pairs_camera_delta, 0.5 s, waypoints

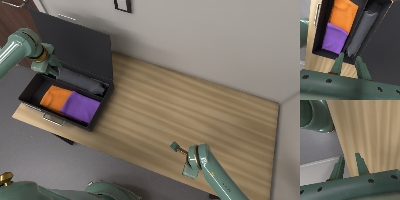R 156 262 814, -2 41 91, 36 -85 39, 30. L -403 -132 870, 8 30 95, 19 -94 28, 32. Base. Camera 1838, 2 -41 -91

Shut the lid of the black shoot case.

R: position x=+0 y=+0 z=+0 | L: position x=+20 y=-174 z=-55 rotation rx=+27.6 ry=+7.4 rz=+6.1 | base forward=+0 left=+0 turn_left=+0.0
